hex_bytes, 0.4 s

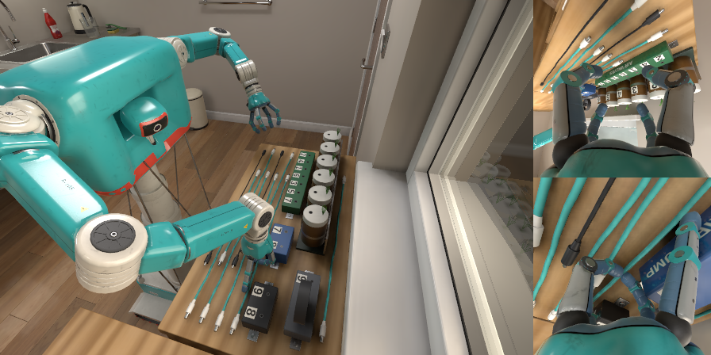R -46 667 406, -1 100 0, 92 1 -39, 1, tips 0 -7 112, 87 0 116, 0 7 112, -87 0 116. L -14 514 887, 34 80 -49, 31 39 87, 72, tips 0 43 123, 42 0 123, 0 -42 123, -42 0 123. Base. Camera 672, -2 66 75, 100 4 0

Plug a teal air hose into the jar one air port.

8007FF6D5800800800FFF8008008007DC8008138008008008008008008008008008008008006E3800800800800800800800800800800800800800800800
